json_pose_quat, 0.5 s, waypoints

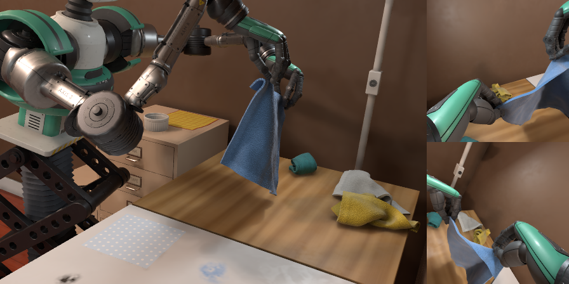R 582 -81 499, 19 5 -98, 94 28 20, 0, tips 15 49 121, 21 55 125, 4 54 124, -13 51 122, -28 52 110. L 605 81 409, 4 -54 -84, -96 23 -19, 0, tips 15 -38 125, 21 -52 126, 4 -51 126, -12 -47 121, -27 -49 109. Base. Camera 694 -1023 670, -22 92 -33, 97 25 7
{"right": {"position": [0.582, -0.081, 0.499], "rotation": [0.063, 0.595, 0.798, 0.078], "gripper": 0.000, "thumb": [0.015, 0.049, 0.121], "index": [0.021, 0.055, 0.125], "middle": [0.004, 0.054, 0.124], "ring": [-0.013, 0.051, 0.122], "little": [-0.028, 0.052, 0.110]}, "left": {"position": [0.605, 0.081, 0.409], "rotation": [0.153, 0.576, -0.768, 0.236], "gripper": 0.000, "thumb": [0.015, -0.038, 0.125], "index": [0.021, -0.052, 0.126], "middle": [0.004, -0.051, 0.126], "ring": [-0.012, -0.047, 0.121], "little": [-0.027, -0.049, 0.109]}, "base": [0.000, 0.000, 0.000]}

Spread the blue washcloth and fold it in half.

{"right": {"position": [0.563, -0.091, 0.476], "rotation": [0.053, 0.583, 0.808, 0.066], "thumb": [0.017, 0.057, 0.117], "index": [0.020, 0.045, 0.121], "middle": [0.004, 0.051, 0.123], "little": [-0.027, 0.053, 0.110]}, "left": {"position": [0.598, 0.089, 0.434], "rotation": [0.057, 0.566, -0.809, 0.148], "thumb": [0.017, -0.065, 0.115], "index": [0.019, -0.036, 0.120], "middle": [0.005, -0.045, 0.123], "ring": [-0.012, -0.047, 0.122], "little": [-0.028, -0.049, 0.109]}}
